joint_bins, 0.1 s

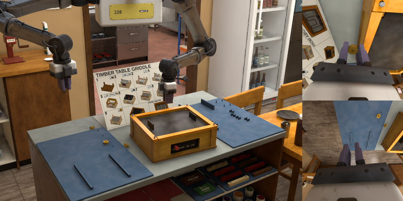R joints 56 75 -85 129 65 -75 34, 341 -339 331, 0 0 -100, -41 91 0, 15. L joints -16 34 -48 126 10 -89 -33, 162 160 147, 0 -1 -100, 100 2 0, 25. Torso joints 652. Base. Camera 1774 -363 846, -89 24 -38, 26 97 0

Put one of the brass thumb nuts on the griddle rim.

128 128 128 128 128 128 128 41 125 136 139 133 138 127 135 0 128 128 128 128
